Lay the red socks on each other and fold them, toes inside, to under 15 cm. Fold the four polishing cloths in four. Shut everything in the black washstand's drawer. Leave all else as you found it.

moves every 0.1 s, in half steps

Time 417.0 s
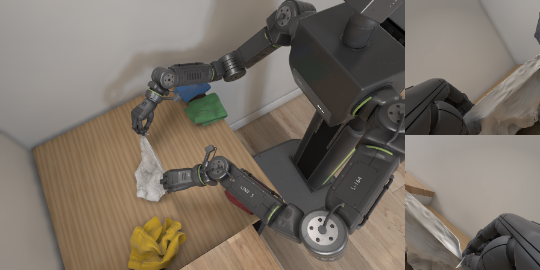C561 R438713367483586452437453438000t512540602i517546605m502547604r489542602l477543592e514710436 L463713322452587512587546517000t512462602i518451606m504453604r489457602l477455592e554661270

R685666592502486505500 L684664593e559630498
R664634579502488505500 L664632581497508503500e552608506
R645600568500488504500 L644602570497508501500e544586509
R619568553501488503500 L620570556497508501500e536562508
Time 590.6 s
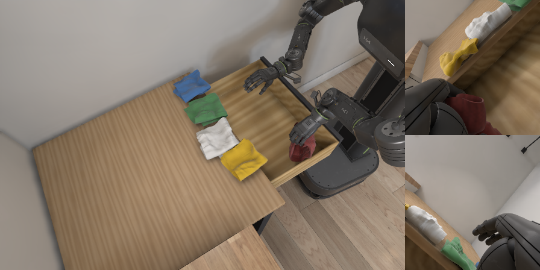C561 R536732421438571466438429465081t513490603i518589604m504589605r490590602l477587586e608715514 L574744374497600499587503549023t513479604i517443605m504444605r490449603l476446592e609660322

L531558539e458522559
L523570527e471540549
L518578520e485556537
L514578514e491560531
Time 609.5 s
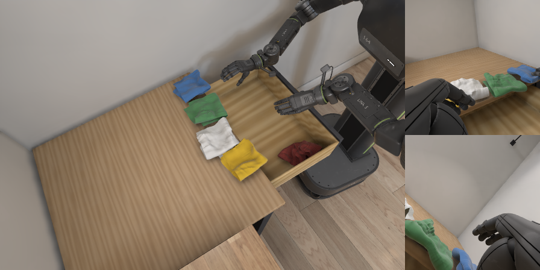C561 R514734437433567468439426471081t513490603i518589604m504589605r490590602l477587586e603711516 L561712391470584545591510541067t513500604i518420607m504420605r489421602l477422591e619656313

L542578446465508481500t500491501i500499500m500502500r500502500e509502495
L536586454466508484500t500497500i500498499m500504500r500503500l500501500e497508503
L535590458468510484500t500497500i500506499m500505500r500504500l500502501
L535592458468510484500i500508499m500504500
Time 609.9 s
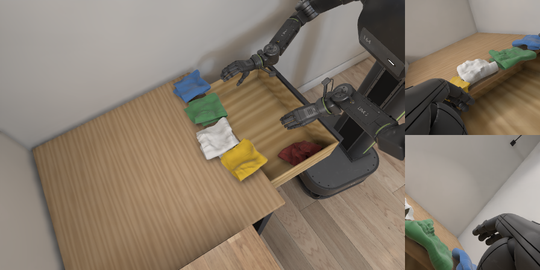C561 R514734437433567468439426471081t513490603i518589604m504589605r490590602l477587586e603711516 L567726382480594529593508535060t513495605i518420606m504424605r489424602l477425592e620657312

L535592458468510484500t500495500i500498500m500501500l499499500e488524512
L535592458468508484500t501487500i500500501m500504500r500502500l499500500e486524512
L535592458468508484500t500498500i500503500m500504500r500503500l500503500e482524516
L535592458467508486500i500508499r500503500l500503500e487538516
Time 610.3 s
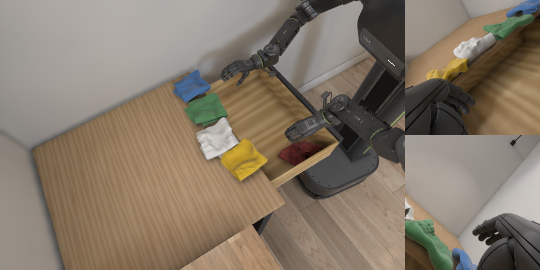C561 R514734437433567468439426471081t513490603i518589604m504589605r490590602l477587586e603711516 L573741375490599513596506529049t513487605i517423606m504428605r489427602l477426592e618661313

L533586462469508485500t500502500i500498500m500501500l500501500e499550508
L525560471476506490500t500495500i500496500m500502500e506544502
L515532485t500501500i500503500m500501500
L509512493494502498500
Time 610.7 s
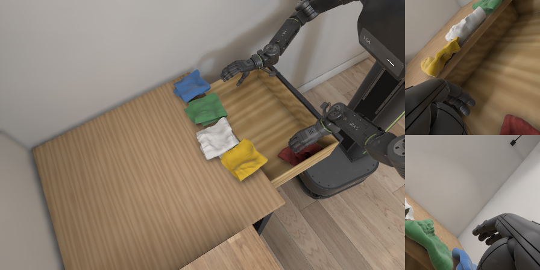C561 R514734437433567468439426471081t513490603i518589604m504589605r490590602l477587586e603711516 L577752370496600500597504525048t513488605i517424606m504430605r489429602l477427592e618667314

hold
L503500499
hold
Le506506496
L501498503e526536489
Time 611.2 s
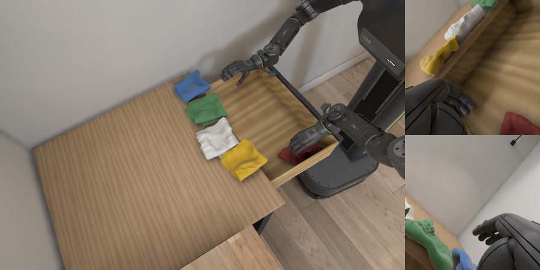C561 R514734437433567468439426471081t513490603i518589604m504589605r490590602l477587586e603711516 L577752369497600499597504524049t513491605i517429606m504430605r489429602l477427592e618668314

Le554568479
L502500501e572588478
Le584598481
Le586598490
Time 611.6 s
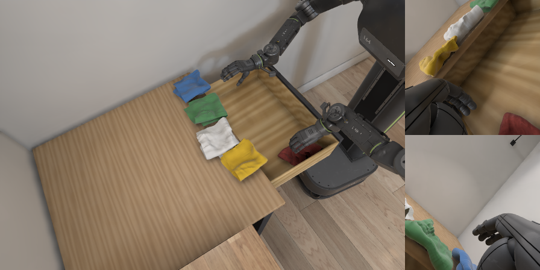C561 R514734437433567468439426471081t513490603i518589604m504589605r490590602l477587586e603711516 L577752370497600499597503524049t513491605i517429606m504430605r489429602l477427592e628679311

Le586598501
Le584594511
Le582592521
Le580590531
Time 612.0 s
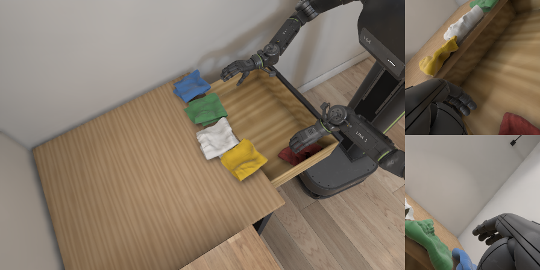C561 R514734437433567468439426471081t513490603i518589604m504589605r490590602l477587586e603711516 L577752370497600499597503524049t513491605i517429606m504430605r489429602l477427592e641695312

Le578588541
L502500496e573584548
Le554560537
hold
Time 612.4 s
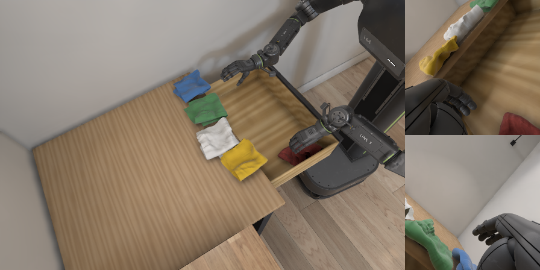C561 R514734437433567468439426471081t513490603i518589604m504589605r490590602l477587586e603711516 L577752370497600499597503524049t513491605i517429606m504430605r489429602l477427592e652707318

hold
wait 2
L503498499
hold
hold
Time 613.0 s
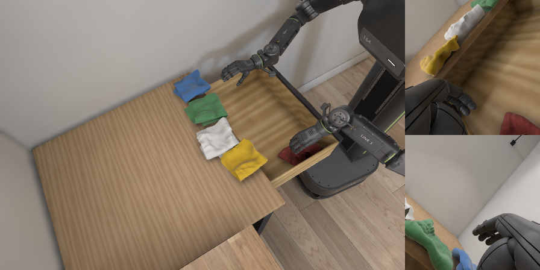C561 R514734437433567468439426471081t513490603i518589604m504589605r490590602l477587586e603711516 L577752369496600499597504524049t513491605i517429606m504430605r489429602l477427592e654709320

hold
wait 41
L506508502498494499500i500499500r500503500l500503500
L510514508499490497500t500494500i500502500m500502500
L507516531501488498500t500498500i500501500r500502500l500501500e439470490
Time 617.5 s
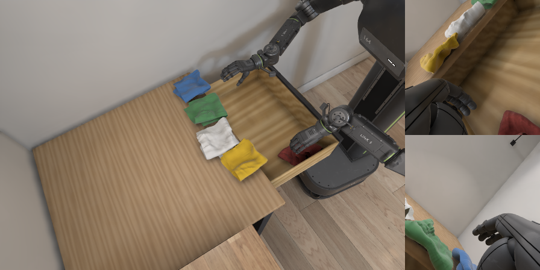C561 R514734437433567468439426471081t513490603i518589604m504589605r490590602l477587586e603711516 L578754370497600499596503527046t513489605i517430606m504431605r489431602l477430592e654710321

L512522522499486497500t500496500r500503500l500503500e376402459
L516530518498482495500t500501500r500501500l500501500e313338459
R500500500 L522540488492474492500t500501500r500502500l500502500e294310490
L524542473490470492500t500493499i500504499m500502499r500503500l500503500e312326530
